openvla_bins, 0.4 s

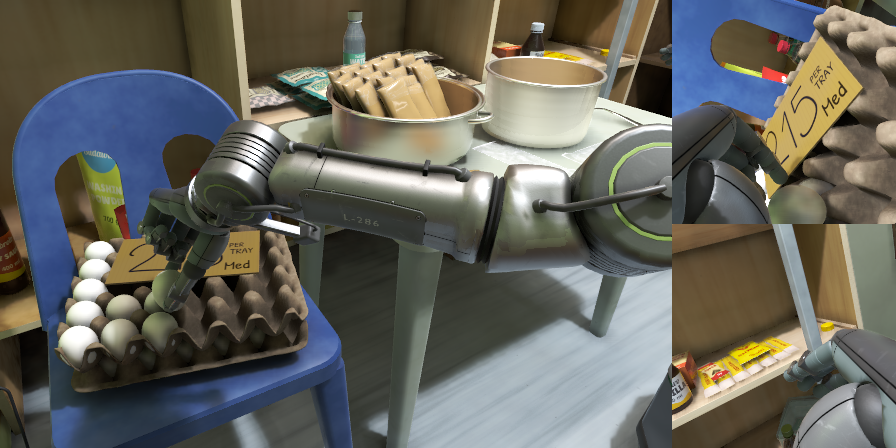R 867 -415 1249, -76 32 57, 25 -66 70, 114, tips 18 -13 147, 25 124 148, 5 125 149, -15 125 145, -33 123 122. L -209 73 625, -51 79 34, 26 51 -82, 35, tips 18 -19 148, 18 -92 149, 7 -52 88, -12 -48 79, -25 -46 71. Camera 965, 0 -85 -53

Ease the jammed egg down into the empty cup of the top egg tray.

128 128 128 128 128 128 255 128 128 128 128 128 128 128 128 128 128 128 128 128 128 128 128 128 128 128 128 128 64 128 123 128 128 132 128 128 128 128 128 128 128 128 128 128
